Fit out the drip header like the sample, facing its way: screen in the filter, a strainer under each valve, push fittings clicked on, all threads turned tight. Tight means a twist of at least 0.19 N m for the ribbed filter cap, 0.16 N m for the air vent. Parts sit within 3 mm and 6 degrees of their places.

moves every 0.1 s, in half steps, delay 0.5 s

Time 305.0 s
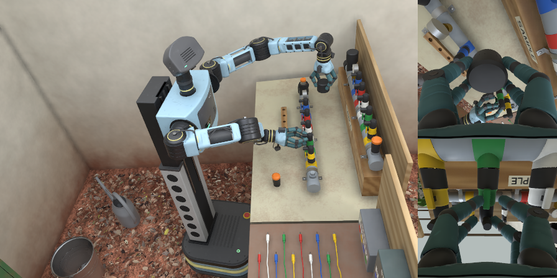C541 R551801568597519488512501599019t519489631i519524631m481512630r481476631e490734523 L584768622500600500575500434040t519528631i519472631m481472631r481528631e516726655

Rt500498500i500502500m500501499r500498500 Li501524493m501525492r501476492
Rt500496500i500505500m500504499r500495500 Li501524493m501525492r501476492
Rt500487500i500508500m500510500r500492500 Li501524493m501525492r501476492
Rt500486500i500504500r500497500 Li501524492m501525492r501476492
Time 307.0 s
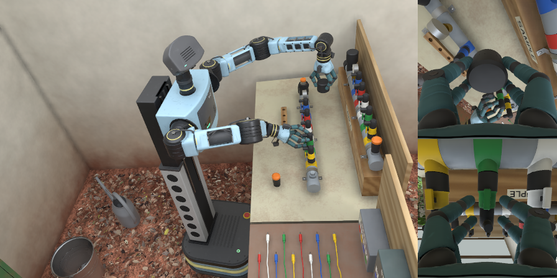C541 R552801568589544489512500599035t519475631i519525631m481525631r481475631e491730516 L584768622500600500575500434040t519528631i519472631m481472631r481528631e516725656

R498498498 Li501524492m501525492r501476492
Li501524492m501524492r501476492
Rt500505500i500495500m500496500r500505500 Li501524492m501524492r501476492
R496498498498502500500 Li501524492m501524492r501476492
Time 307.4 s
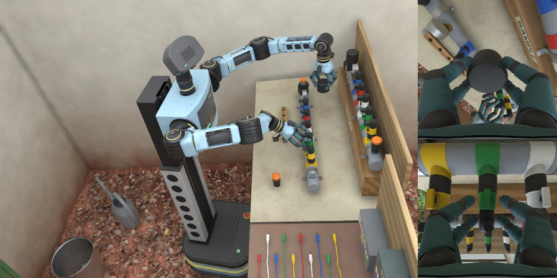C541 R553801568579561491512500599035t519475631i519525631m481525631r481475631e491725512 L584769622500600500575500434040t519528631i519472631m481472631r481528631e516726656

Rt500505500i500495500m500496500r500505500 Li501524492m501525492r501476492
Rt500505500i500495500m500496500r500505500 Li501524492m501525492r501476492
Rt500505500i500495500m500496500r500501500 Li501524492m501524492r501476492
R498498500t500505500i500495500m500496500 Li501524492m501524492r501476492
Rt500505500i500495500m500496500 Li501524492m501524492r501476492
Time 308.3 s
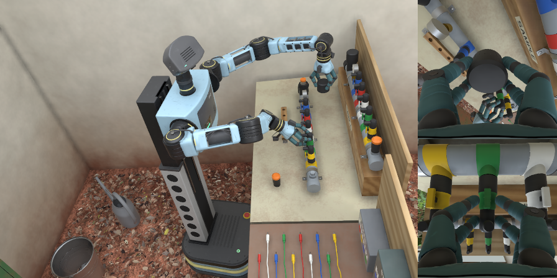C541 R553800568578562490512500599020t519482631i519518631m481519631r481479632e491724512 L584768622500600500575500434040t519528631i519472631m481472631r481528631e516726656

R498500498500498500500t500507497i500491496m500490497r500510497 Li502524492m501524492r501476492
R498502498500496500500t500521490i500473484m500470486r500530487 Li502524492m502525492r501476492
R498504496500492500500t500531480i500460467m500457470r500544471 Li502524492m502525492r501476492
R500508496500492500500t500532477i500457461m500455465r500546466 Li502524492m502524492r502476492
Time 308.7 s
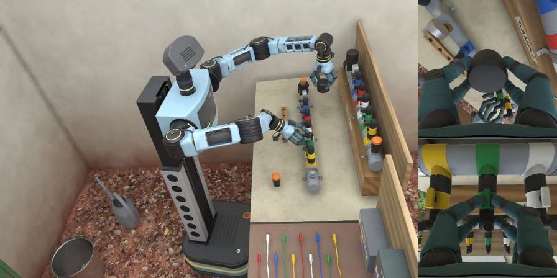C541 R553800568578562490512500599009t519488631i519513631m481519631r481478631e491724512 L584768623500600500575500434040t519528631i519472631m481472631r481528631e516726656

R502512498t500531478 Li502524492m502524492r502476492
R502514498t500530479r500544467 Li502524492m502524492r502476492
Rr500544468 Li502524492m502525492r502476492
Rm500455464 Li502524492m502525492r502476492
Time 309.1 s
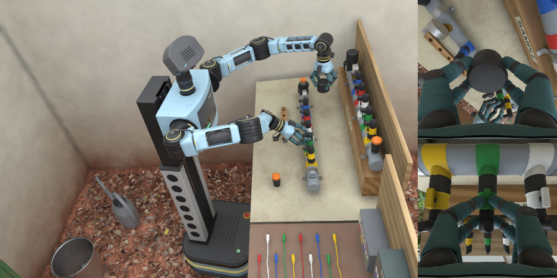C541 R553801568578562491511500599004t519490630i519510631m481516630r481481630e491724512 L584768623500600500575500434040t519528631i519472631m481472631r481528631e516726656

Li502524492m502524492r502476492
R502512496 Li502524492m502524492r502476492
Li502524492m502524492r502476492
Li502524492m502525492r502476492
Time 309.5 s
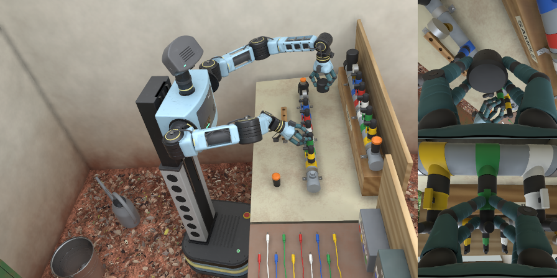C541 R553801568579562493508500600003t518491629i519510631m481516630r481482630e491724511 L584768623500600500575500434040t519528631i519472631m481472631r481528631e516726655

Li502524492m502525492r502476492
Li502524492m502524492r502476492
R500510496502498502500 Li502524492m502524492r502476492
R498504496502496502500 Li502524492m502524492r502476492
R496500496 Li502524492m502524492r502476492
R496496496500496502500 Li502524492m502524492r502476492
R494494497 Li502524492m502524492r502476492
Li502524492m502524492r502476492
Li502524492m502524492r502476492
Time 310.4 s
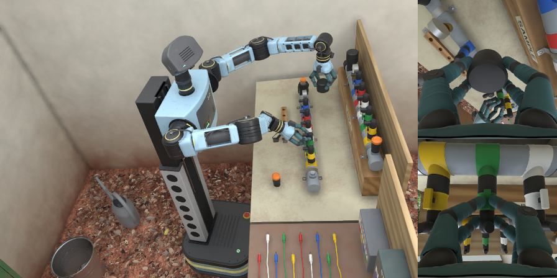C541 R553801568579561494508500600003t518491629i519510631m481516630r481482630e491724511 L584768623500600500575500434040t519528631i519472631m481472631r481528631e516726655

Li502524492m502524492r502476492
Li502524492m502524492r502476492
Li502524492m502524492r502476492
Rt500524485i500464473m500463476r500536478 Li502524492m502524492r502476492
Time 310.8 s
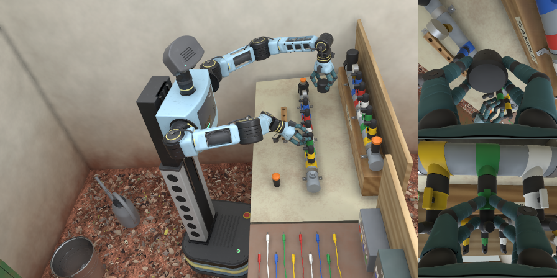C541 R553801568578562495506500600003t518491629i519510631m481516630r481482630e491723510 L585769623500600500575500434040t519528631i519472631m481472631r481528631e516726655

R496496498t500509496i500486493m500486494r500514495 Li502524492m502524492r502476492
R496498498t500499500i500501500m500501500r500499500 Li502524492m502524492r502476492
Rt500497500i500503500m500503500r500497500 Li502524492m502524492r502476492
Rt500495500i500504500m500504500r500495500 Li502524492m502524492r502476492
Rt500486501i500514500m500509500r500489501 Li502524492m502524492r502476492
R498500498 Li502524492m502524492r502476492
Ri500509500m500503500r500496501 Li502524492m502524492r502476492
R496498498r500503500 Li502524492m502524492r502476492
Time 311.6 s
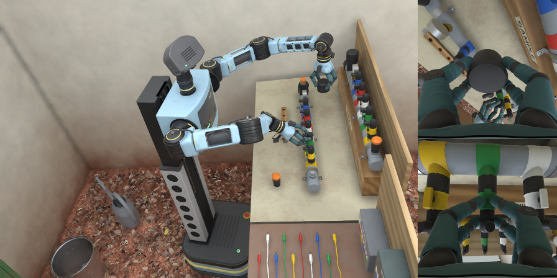C541 R553801568578562495506500600006t518490630i519512631m481518631r481481630e491723510 L584768622500600500575500434040t519528631i519472631m481472631r481528631e516726656

R488492499r500504500 Li502524492m502524492r502476492
R478484500 Li502524492m502524492r502476492
R464472502 Li502524492m502524492r502476492
R454460501502502502500 Li502524492m502524492r502476492
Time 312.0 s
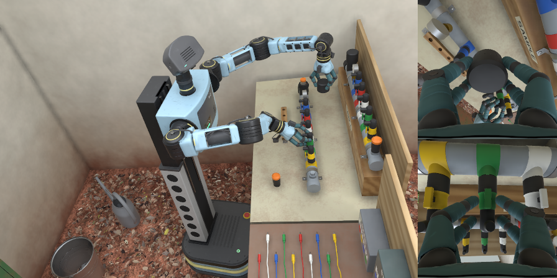C541 R553801568578562495506500600028t518478631i519522631m481525631r481472631e491723510 L584768622500600500575500434040t519528631i519472631m481472631r481528631e516726656

R452450493511510509500 Li502524492m502524492r502476492
R458446479522518520500 Li502524492m502524492r502476492
R454456461533530534500 Li502524492m502524492r502476492
R445472446540540542500 Li502524492m502524492r502476492
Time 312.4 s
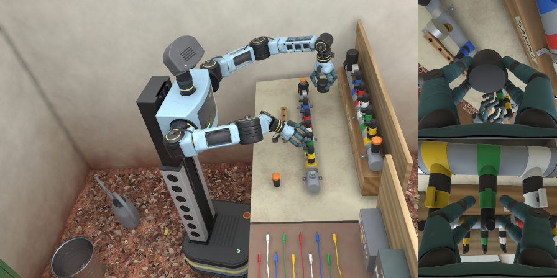C541 R551800568578562495506500600034t518475631i519525631m481525631r481474631e491722509 L584769622500600500575500434040t519528631i519472631m481472631r481528631e516726656

R435494433543548547500 Li502524492m502524492r502476492
R429510428541552549500 Li502524492m502524492r502476492
R428524424537554548500 Li502524492m502524492r502476492
R426534424533556550500 Li502524492m502524492r502476492
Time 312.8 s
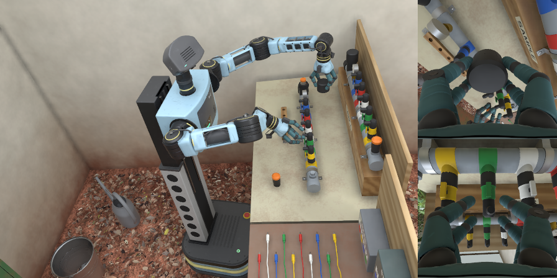C541 R545793567575566495510496599035t518475631i519525631m481525631r481475631e491717505 L584768623500600500575500434040t519528631i519472631m481472631r481528631e516726656

R426544426529558549500 Li502524492m502524492r502476492
R427550426525558549500 Li502524492m502524492r502476492
R429556428519560548500 Li502524492m502524492r502476492
R433560432515560548500 Li502524492m502524492r502476492
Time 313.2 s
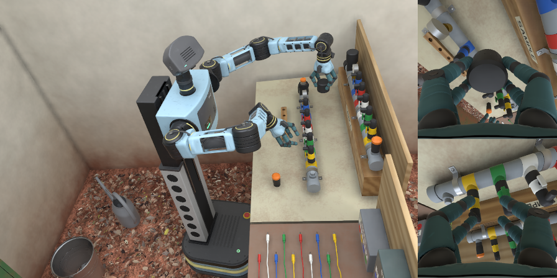C541 R535791558557582497535480591035t518475631i519525631m481525631r481475631e488716491 L584769622500600500575500434040t519528631i519472631m481472631r481528631e516726656

R444562444511558545500 Li502524492m502524492r502476492
R459558455508550541500 Li502524492m502524492r502476492
R473542473505534529500 Li502524492m502524492r502476492
Li502524492m502524492r502476492
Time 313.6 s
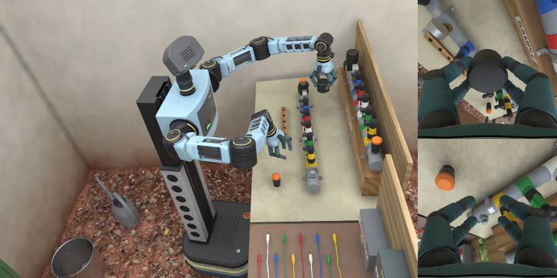C541 R523797546532595498566479572035t518475631i519525631m481525631r481475631e483720478 L584768622500600500575500434040t519528631i519472631m481472631r481528631e516726656

Li502524492m502524492r502476492
Li502524492m502524492r502476492
Li502524492m502524492r502476492
Li502524492m502524492r502476492
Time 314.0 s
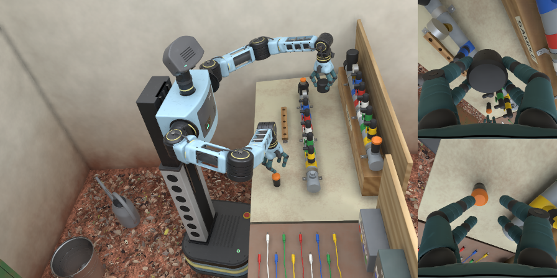C541 R514807537507600499589494546035t518475631i519525631m481525631r481475631e480727472 L584768622500600500575500434040t519528631i519472631m481472631r481528631e516726656

R498506498t500502500i500496499m500497499r500503499 Li502524492m502524492r502476492
R498520498t500507498i500488497m500489497r500511497 Li502524492m502524492r502476492
R498534498t500502499i500495499m500496499r500504499 Li502524492m502524492r502476492
R498544498500500500500t500508498i500488497m500488497r500512497 Li502524492m502524492r502476492
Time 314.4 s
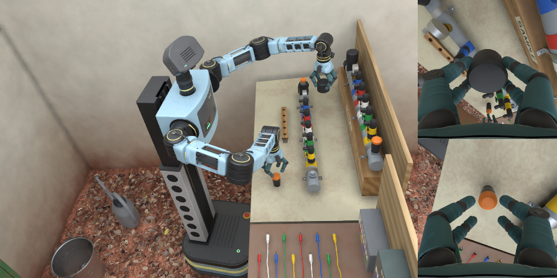C541 R512810535500600500592500539035t518475631i519526631m481525631r481475631e479729471 L584768623500600500575500434040t519528631i519472631m481472631r481528631e516726656

R498546498t500498502i500505502m500504502r500496502 Li502524492m502524492r502476492
R498540498i500506502 Li502524492m502524492r502476492
R498528498 Li502524492m502524492r502476492
R496516498t500498500 Li502524492m502524492r502476492
Li502524492m502524492r502476492
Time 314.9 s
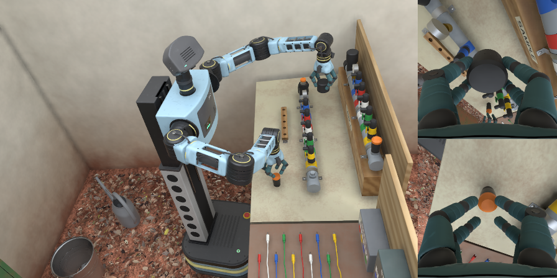C541 R512814535500600500592500539023t518479630i519518630m481519629r481481629e479730471 L584768622500600500575500434040t519528631i519472631m481472631r481528631e516726656

Li502524492m502524492r502476492
R498500500 Li502524492m502524492r502476492
Li502524492m502524492r502476492
Rt500505500i500494500m500495500r500505500 Li502524492m502524492r502476492
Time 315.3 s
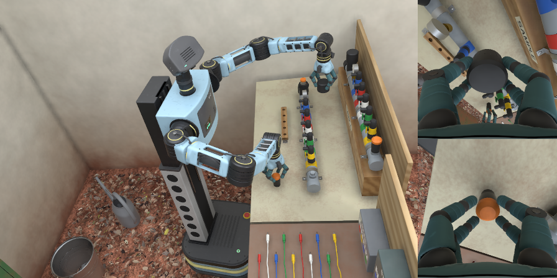C541 R512820535500600500592500539028t518478631i519522631m481522631r481478631e480734473 L584769622500600500575500434040t519528631i519472631m481472631r481528631e516726656

R498500500 Li502524492m502524492r502476492
Rt500505500i500494500m500494500r500505500 Li502524492m502524492r502476492
R498502500t500505500i500494500m500494500r500505500 Li502524492m502524492r502476492
Rt500505500i500499500m500494500r500505500 Li502524492m502524492r502476492
Rt500503499i500494498m500494498r500506498 Li502524492m502524492r502476492
Rt500508497i500485494m500486494r500515494 Li502524492m502524492r502476492
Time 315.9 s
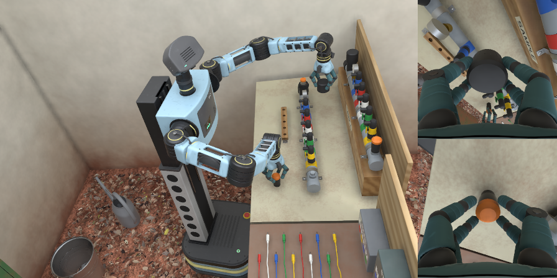C541 R512820535500600500592500539028t518478631i519522631m481522631r481478631e480735473 L584769623500600500575500434040t519528631i519472631m481472631r481528631e516726656

Rt500514493i500476488m500477488r500522489 Li502524492m502524492r502476492
R498494498t500515493i500476488m500476488r500523488 L496498500500496500500i502524492m502524492r502476492
R496466498m500478489r500523489 L495498506500476500500i502524492m502524492r502476492
R496432498t500513494 L492500515500450500500i502524492m502524492r502476492
